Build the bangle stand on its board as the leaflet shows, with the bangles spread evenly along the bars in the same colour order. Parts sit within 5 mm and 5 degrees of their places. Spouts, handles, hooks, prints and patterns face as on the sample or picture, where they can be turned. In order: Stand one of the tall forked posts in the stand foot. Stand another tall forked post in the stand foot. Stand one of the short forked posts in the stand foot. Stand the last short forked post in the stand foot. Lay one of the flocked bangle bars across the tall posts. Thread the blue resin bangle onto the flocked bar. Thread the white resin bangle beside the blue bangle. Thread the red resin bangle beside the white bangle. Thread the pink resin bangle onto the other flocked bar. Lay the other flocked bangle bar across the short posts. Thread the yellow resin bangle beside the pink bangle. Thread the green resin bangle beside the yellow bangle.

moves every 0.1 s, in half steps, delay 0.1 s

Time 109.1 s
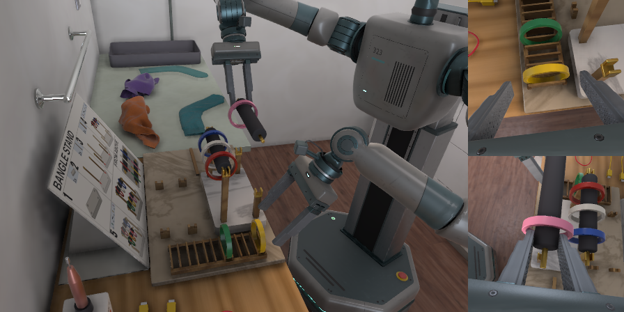C533 R510604464514580442403500476035e502549589 L526648398444582492475493597097e634617363

L469542496
L471540497
L479532497
L488518499
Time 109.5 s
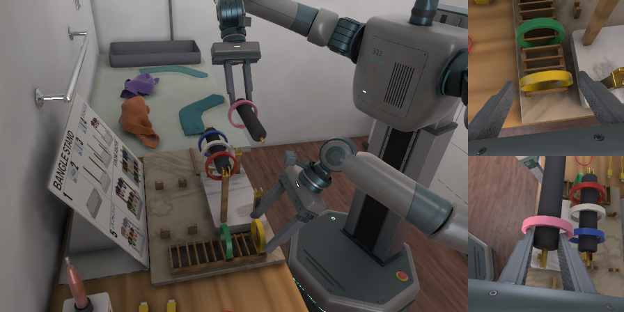C533 R509604464514580442403500476035e502550589 L521655397444583492475493597093e631620364

hold
hold
L503498501498500501460
L503498501498500501460
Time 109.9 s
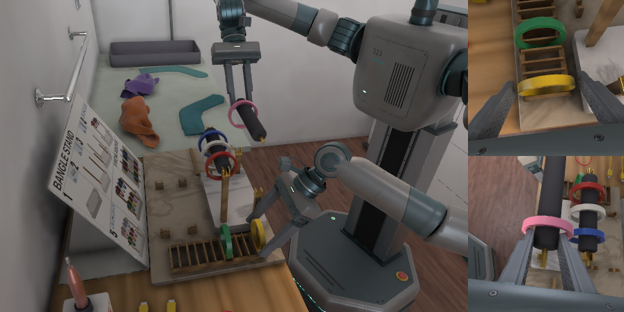C533 R510604464514580442403500476035e502549589 L519657397444582492475493597093e631621365

L503498501500500500460
L503498501501500502490
L503496501501500502490
L503486501500500500490
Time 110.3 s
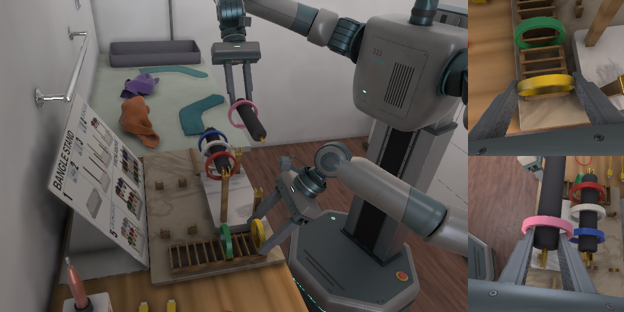C533 R510604464514580442403500476035e502549589 L519657397444582491475493597079e631621365

L500472500
L500450500500504500500
L503434501500510500500
L504430498498522501500
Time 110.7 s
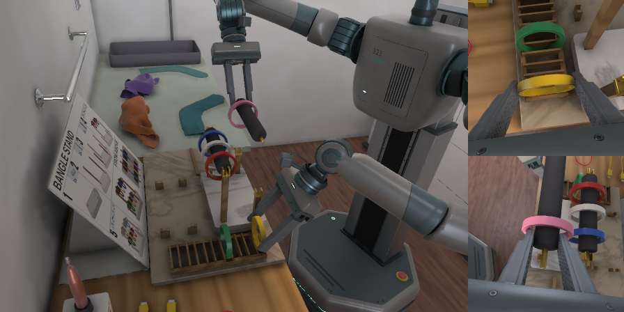C533 R510604464514580442403500476035e502550589 L519654397444582492476493597079e630619365

L504440498498534501500
L504450498499542503500
L504452503499546503500
L504452507499546503500
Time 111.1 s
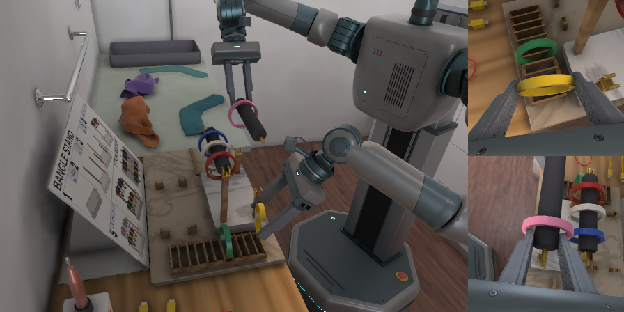C533 R510604464514580442403500476035e502550589 L519643397443582501493494600079e632612361

L504450512498546501500
L505448518498546501500
L503446523498546501500
L503444528498546501500
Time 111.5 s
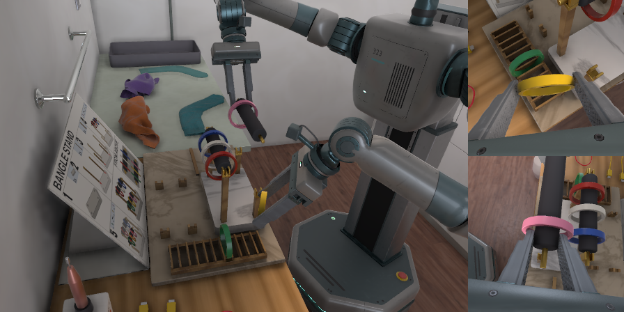C533 R510604464514580442403500476035e502550589 L520634399445582517522495597079e632607359

L504444530499546503500
L504444530499546503500
L505446527498546501500
L505446527498546501500
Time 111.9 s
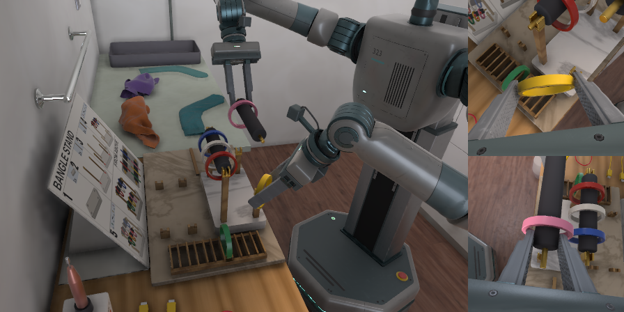C533 R510604464514580442403500476035e502549589 L520625403451581531549496587079e629602359

L505446527498546501500
L506448526498546501500
L505452524498546501500
L508456521498546501500
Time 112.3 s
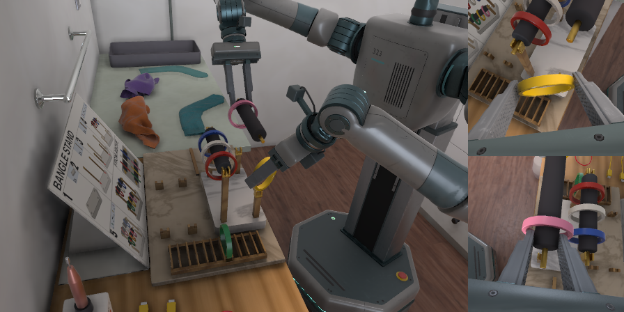C533 R510604464514580442403500476035e502549589 L520616408461582543571498570079e622597361

L507460519498546501500
L508462516496546502500
L507464514496544502500
L506468517498540501500
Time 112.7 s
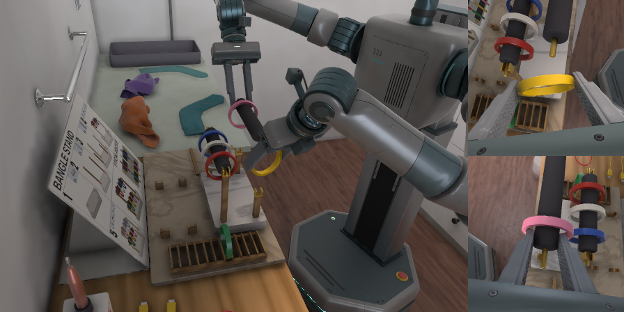C533 R510604464514580442403500476035e502549589 L521609411474582551588499547079e614592364

L506472521498536501500
L502482526498524501500
L499488525498512501500
L498496519
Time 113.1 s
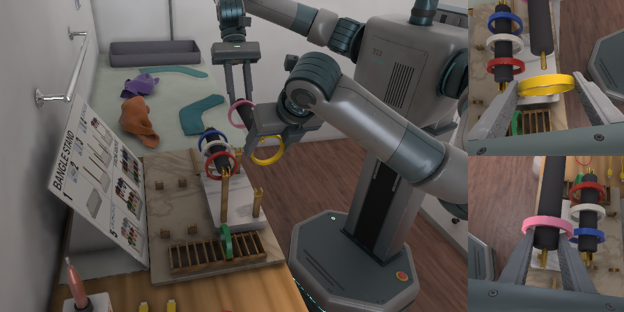C533 R509604464514580442403500476035e502549589 L522604415486582555597500526079e607587367

hold
L502498504501500502500
hold
hold
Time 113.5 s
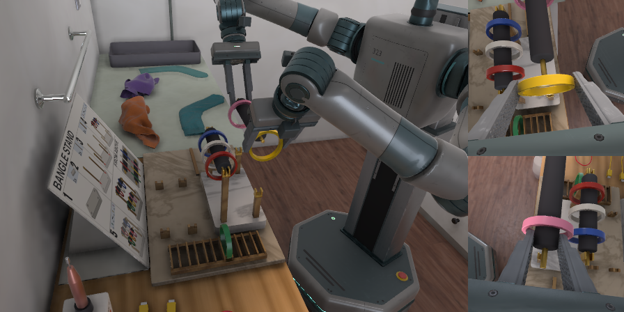C533 R510604464514580442403500476035e502549589 L521604417486583555597500524079e605587368

L501498511
L497498526
L489500555
L483502578
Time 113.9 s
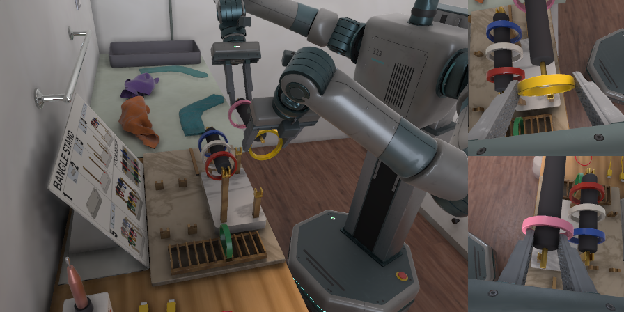C533 R510604464514580442403500476035e502549589 L521603419486582555597500524079e605587369

L476504599
L474506609
L477506606
L482506594
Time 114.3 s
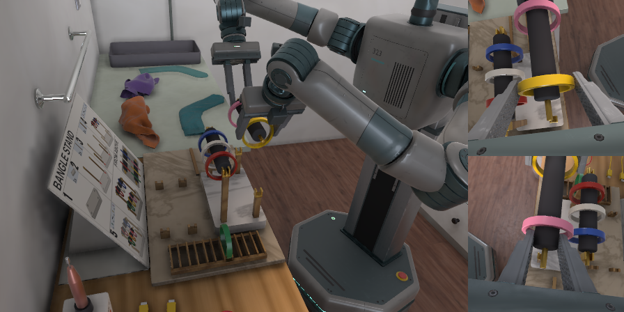C533 R509604464514580442403500476035e502549589 L517604434486583555597500524079e598588374

L489508566
L496510540
L499508516
hold
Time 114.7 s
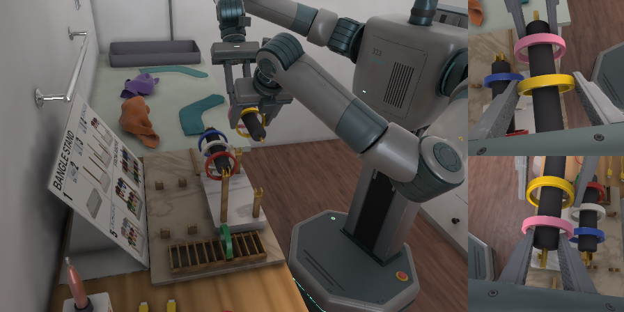C533 R509604464514580442403500476035e502549589 L514606448486583555597500524079e592589379

hold
hold
L503498501500502500519
hold
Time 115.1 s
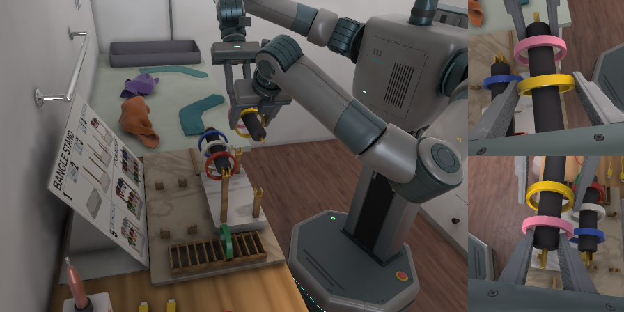C533 R509604464514580442403500476035e502549589 L514607448486582555597500524079e592590379

hold
hold
L504496498
L505488493
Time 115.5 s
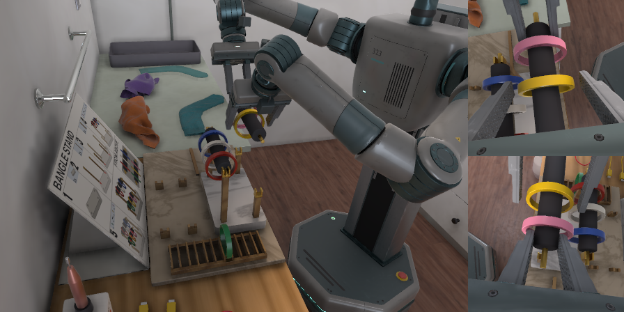C533 R509604464514580442403500476035e502549589 L513607448487582555597500524098e592590380

L507478487500498500500
L510462475500494500500
L515450468500490500500
L520446463502478499500
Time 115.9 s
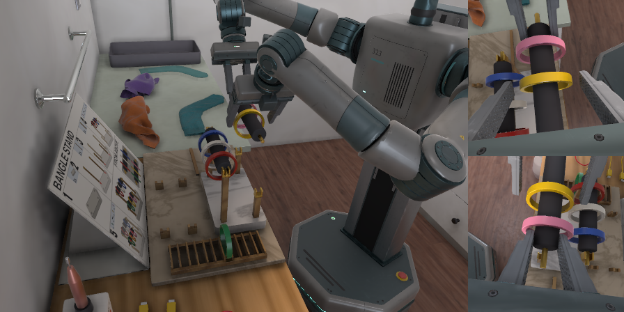C533 R509604464514580442403500476035e502549589 L514603446486582555597500526098e592588379

L525450465503468501500
L526456467503460501500
L526464467503458501500
L524474463502456499500
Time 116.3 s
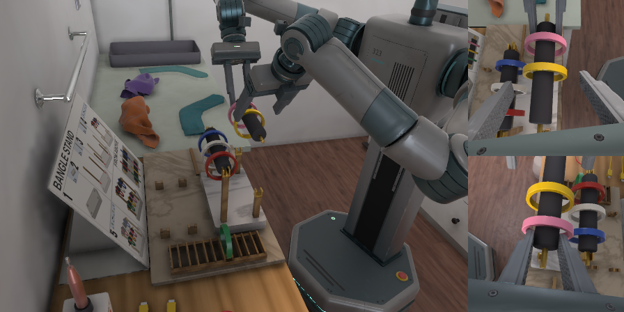C533 R510604464515580442403500476035e502549589 L518595440475582552590500544098e599584373

L524488459504456500500
L522506451504456500500
L519528441503458501500
L516554429502458499500
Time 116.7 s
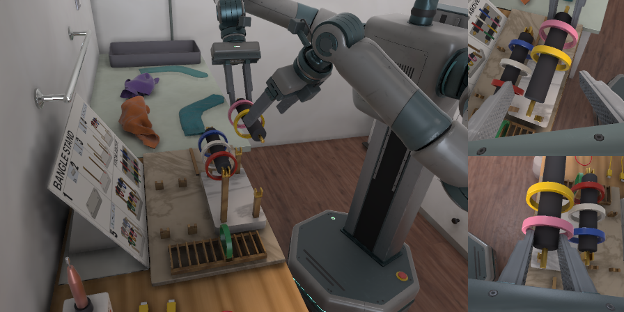C533 R509604464514580442403500476035e502549589 L521593432461581545574499567098e609583366

L512576422502458499500
L511588416502456499500
L512592413503456501500
L512592413503456501500
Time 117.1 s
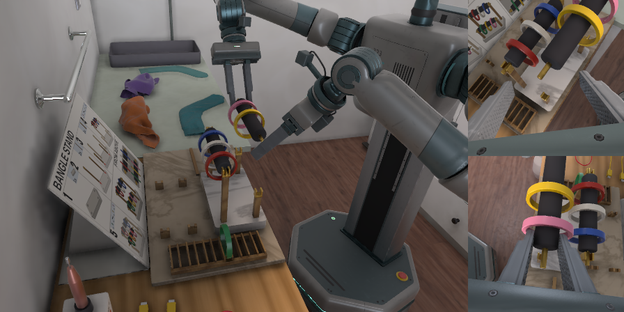C533 R509604464514580442403500476035e502550589 L523607418451581534554498584098e621590360

L513592415502456499500
L509590419502456499500
L502584428502456499500
L491574442503456501500
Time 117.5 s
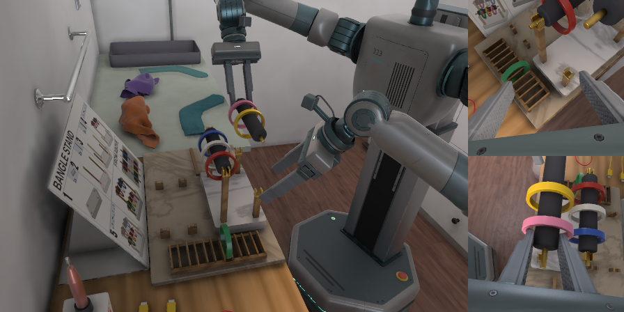C533 R510604464514580442403500476035e502549589 L525623402444580521529496595098e634599357

L478564457502456499500
L466554472503456501500
L456546484500456500500
L452540493500456500500
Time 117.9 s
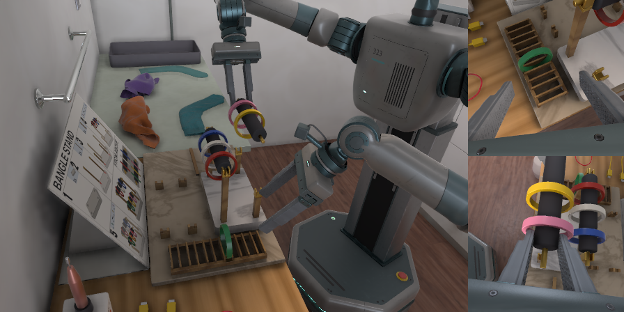C533 R510604464514580442403500476035e502549589 L520635395440580507503494600098e636606358

L449538497500458500500
L449540497501466502500
L453544497501476502503
L465538497500486500500
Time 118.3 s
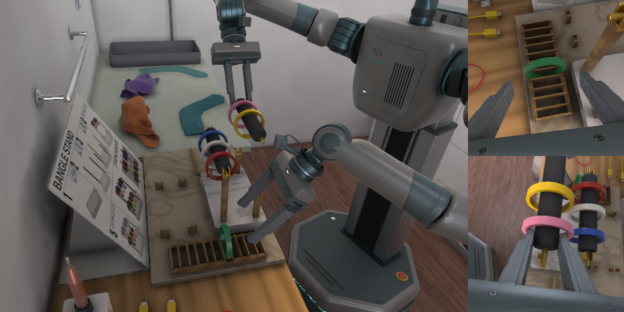C533 R509604464514580442403500476035e502549589 L511642394440580493479493598098e626611363

L476528497
L488514499
hold
hold
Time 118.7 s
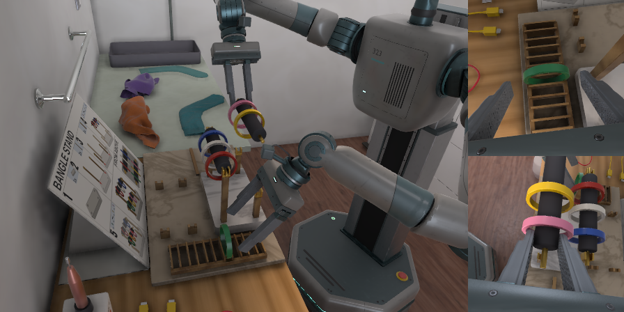C533 R509604464514580442403500476035e502549589 L507648393441580490475493597101e622614366

hold
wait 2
L495506498501500502496
L487516497501500502492
L475532495e486510512
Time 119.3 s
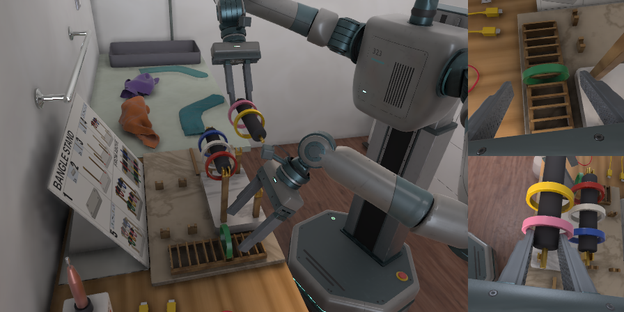C533 R510604464514580442403500476035e502549589 L506648393441580490475493597097e622615366

L470540493500502500500
L470540495
L479530497
L488516499
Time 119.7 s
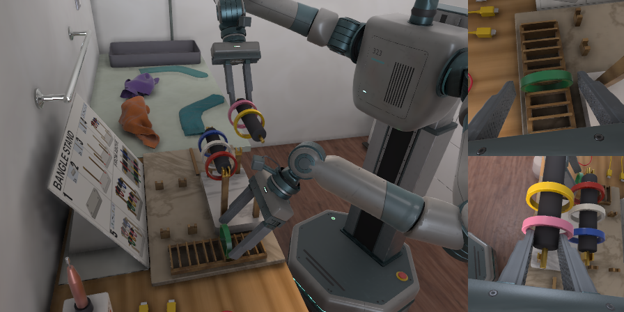C533 R509604464514580442403500476035e502549589 L501655392441580491476493597093e620616368

L497506499
hold
L503498501500500500460
L503498501500500500460
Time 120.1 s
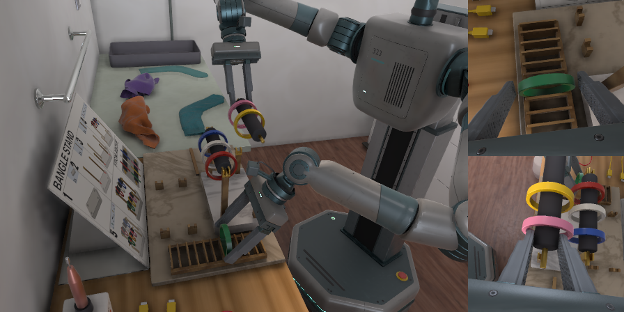C533 R510604464514580442403500476035e502549589 L499657392441580491476493597093e619618369

L502496499500500500460
L502496499500500500490
L502496499500500500490
L503486501500500500490
L503472501
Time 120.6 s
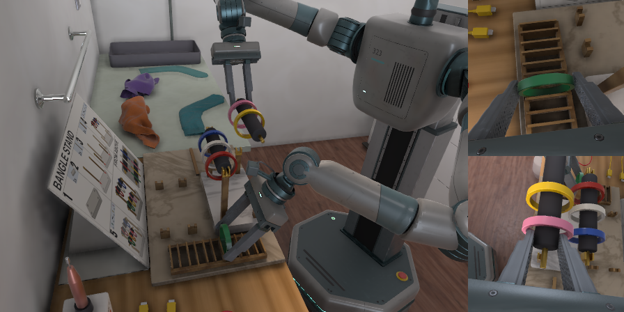C533 R509604464514580442403500476035e502549589 L499657392441580491476493597079e618617369

L503450501498504501500
L505434502498510501500
L511432504499522503500
L518440504501534502500
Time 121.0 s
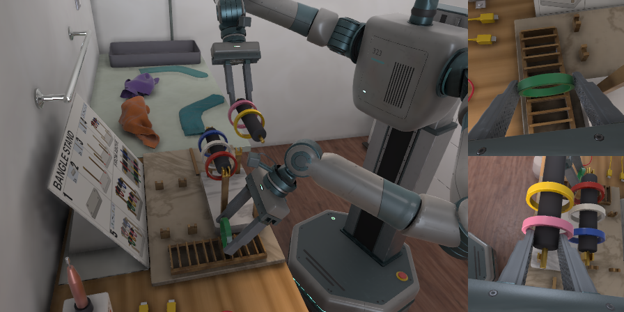C533 R509604464514580442403500476035e502549589 L500650392440580492478494597079e618614368

L521452505500542500500
L521454507498546501500
L524454512498546501500
L526452516499546503500
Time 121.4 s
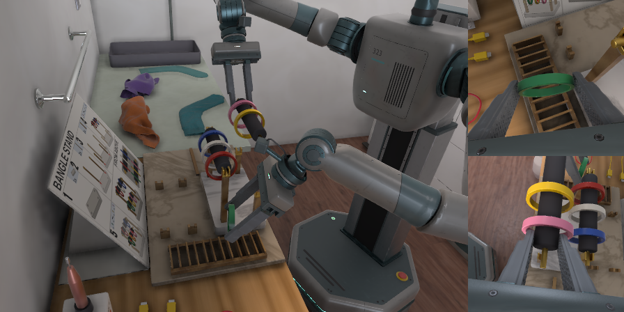C533 R510604464514580442403500476035e502549589 L503641393440580505501494600079e622608364

L528448524499546503500
L529446530498546501500
L531444534498546501500
L530442537498546501500
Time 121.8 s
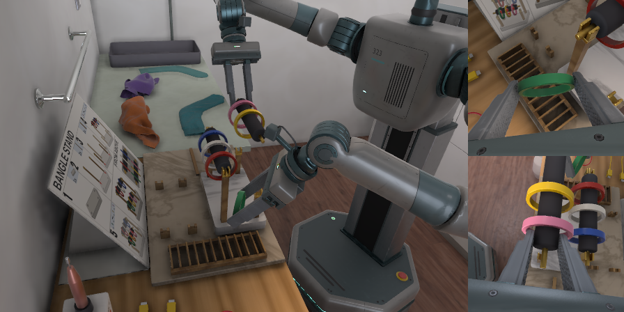C533 R510604464514580442403500476035e502549589 L507632397443579521529495596079e625604361

L531444536498546501500
L531442536498546501500
L531442536498546501500
L531442536498546501500
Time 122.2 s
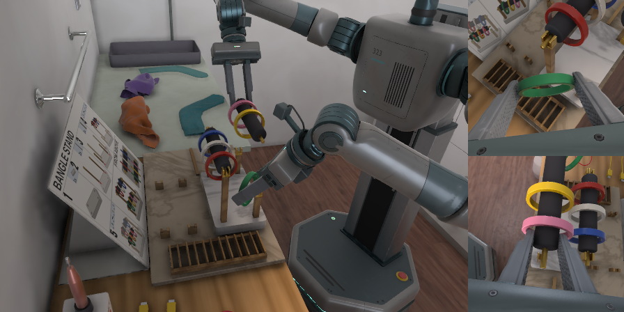C533 R510604464514580442403500476035e502549589 L512622403450579535555497584079e624599360

L532446533498546501500
L531448529498546501500
L526454525498546501500
L522458522498546501500
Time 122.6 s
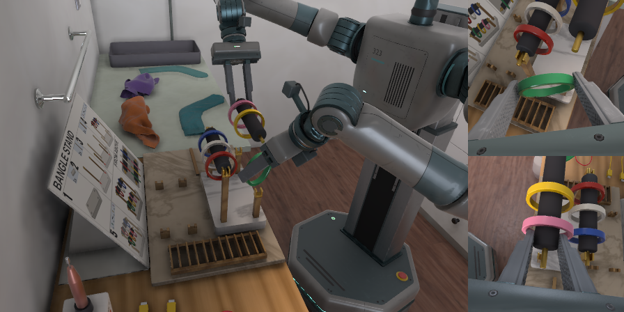C533 R510604464514580442403500476035e502549589 L517613408461579547576498565079e620594361

L520464517498546501500
L519466515498546501500
L514470515498542501500
L510474520498536501500
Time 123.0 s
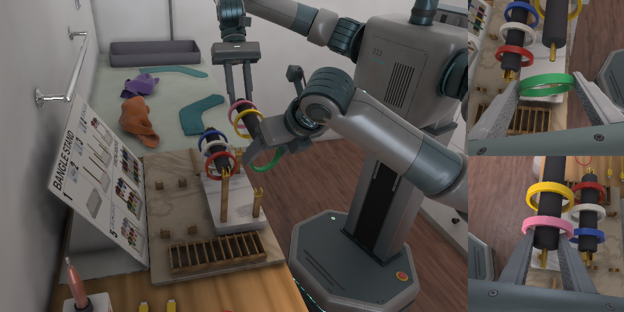C533 R509604464514580442403500476035e502549589 L521606412476580556591499541079e613590364

L505484524500524500500
L502490526
L501496520500504500500
L501498511
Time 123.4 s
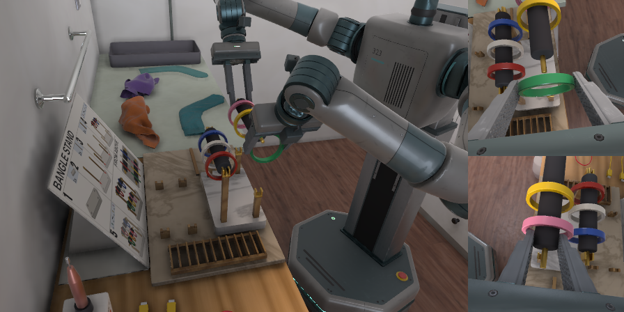C533 R509604464514580442403500476035e502549589 L522603416486580559597499524079e607587367

hold
hold
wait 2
L501498511
L497500524
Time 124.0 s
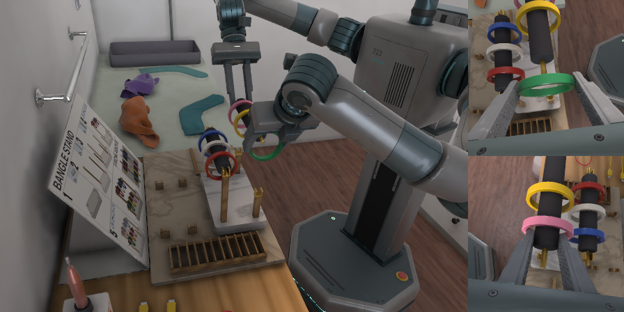C533 R509604464514580442403500476035e502549589 L521603417486580559597500524079e607587367

L490502547498502501500
L485506568
L482508581
L483510578
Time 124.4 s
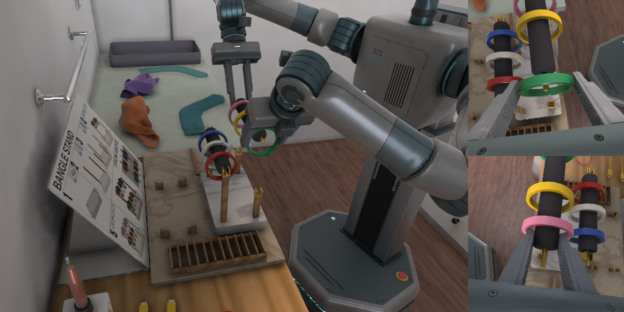C533 R510604464514580442403500476035e502549589 L520604424486580558597500523079e604587369

L489512557
L496512536
L501508515
hold
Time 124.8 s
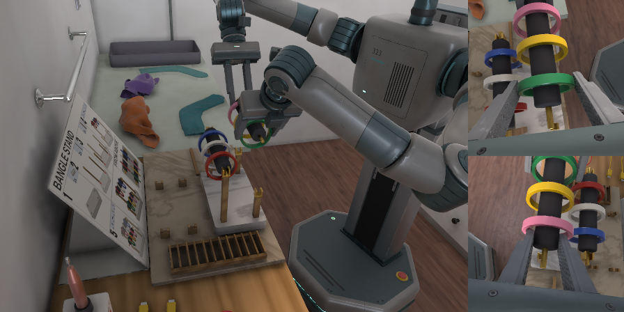C533 R509604464514580442403500476035e502549589 L517606435486580558597500523079e599589373

hold
hold
L503498501500500500519
hold
hold
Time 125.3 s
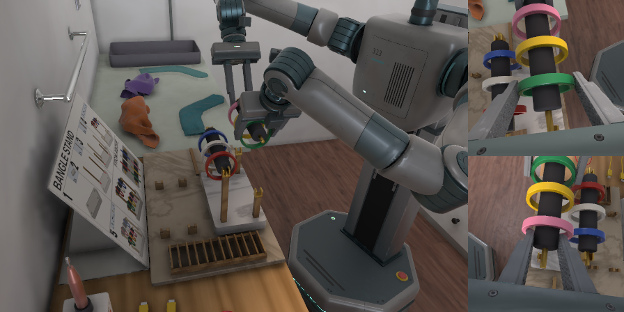C533 R509604464514580442403500476035e502549589 L517607435486580558597500523085e599590373

hold
L503494496
L504488494
L507476483
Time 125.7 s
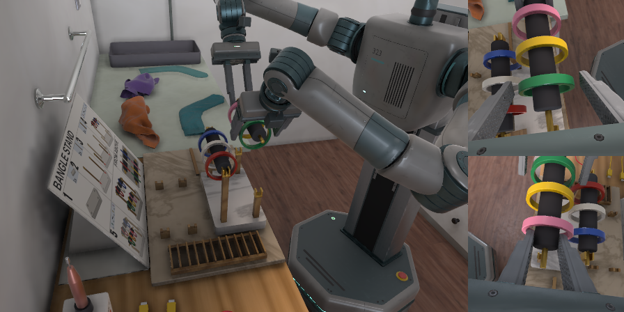C533 R509604464514580442403500476035e502549589 L517607435486580558597500523098e599590373

L510462470
L515452450
L520448429
R504500500 L523448412
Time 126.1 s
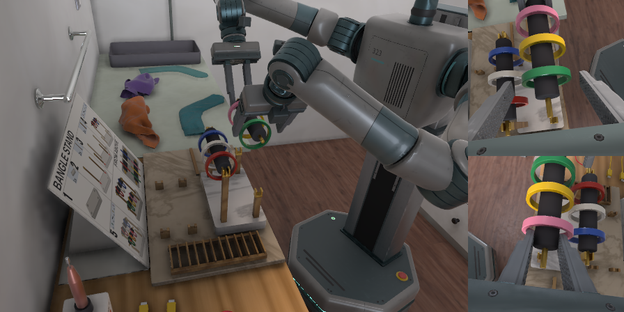C533 R509604464514580442403500476035e502549589 L518600429486580558597500523098e600586372

R508510498 L526450404
R513526498497500499500 L526456409
R516542496 L523462421
R518554495 L519472439
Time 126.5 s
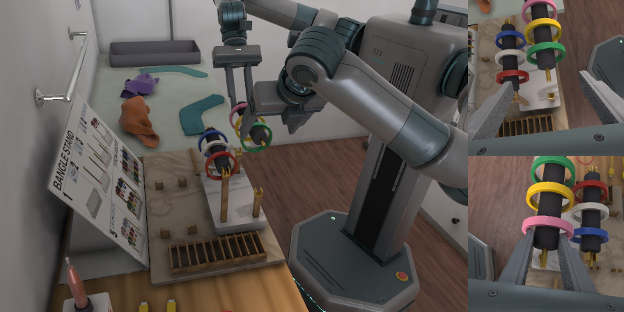C533 R511607464515580442403500476035e501550589 L522592413486580558597500523098e605580368

R521560494e492518484 L512480458e512474492
R521564492e491520482 L508488476e509478495
R517564489498500501500 L506492490
R510566488
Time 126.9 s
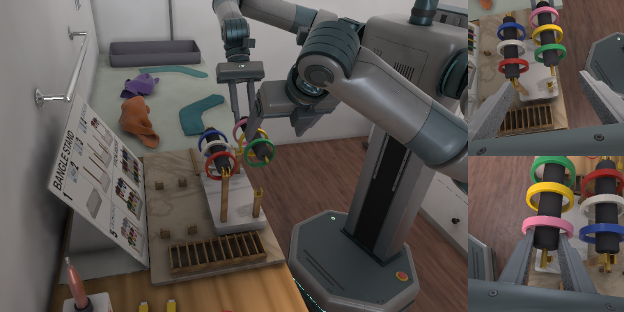C533 R514618463515580442403500476035e500553587 L524589406486580558597500523098e608576366

R498564487 L503498501
R490562489
R487556491
R487546493
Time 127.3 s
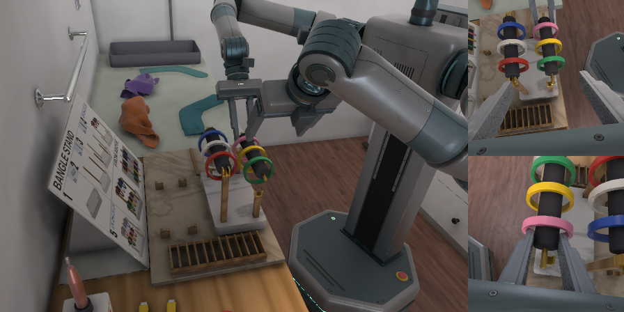C533 R513630460515580441403500476035e498559584 L524589405486580558597500523098e608575366

R488534495
R492520497
R497508499
hold
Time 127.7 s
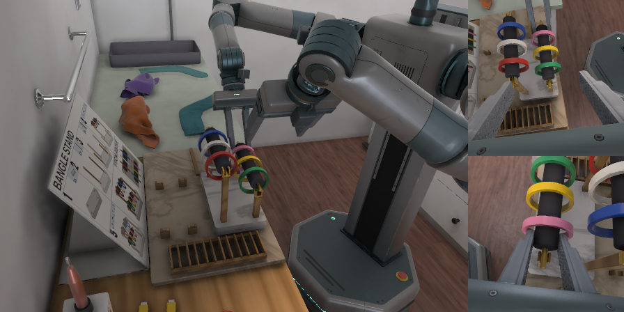C533 R511637459514580441403500476035e497563582 L524589405486580558597500523098e608575366

R503498501
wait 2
R503502501497498499500
R503508501e499502498
R503512501e498506496
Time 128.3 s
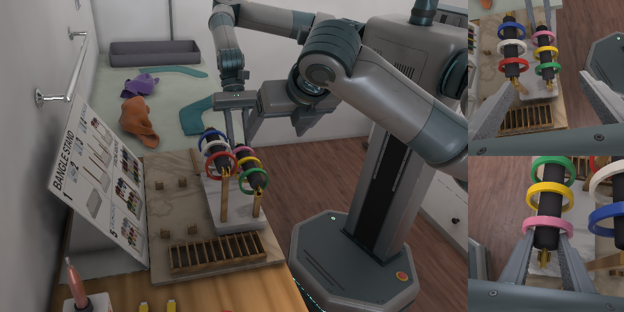C533 R511637459515579441403500476035e497564582 L524589405486580558597500523098e608575366

R503514501
R502514499
R502514499
R502510499498500501500
